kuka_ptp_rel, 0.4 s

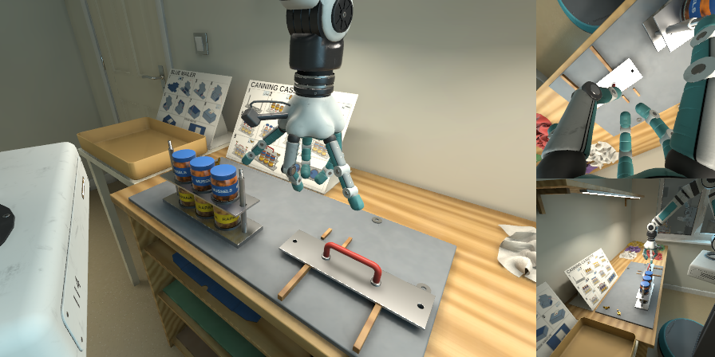R joints -12 18 120 1 42 -9, 497 93 1016, 0 1 -100, 94 34 0, 32, tips 0 -24 147, 113 -37 129, 14 20 146, -14 19 147, -110 -36 131. Torso joints 753. Base. Camera 227 -247 1252, 43 76 -48, 87 -49 -1

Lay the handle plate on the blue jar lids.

PTP_REL {A1 9.49, A2 11.17, A3 -5.39, A4 -0.02, A5 -5.50, A6 -9.96}
GRIP(32.8)
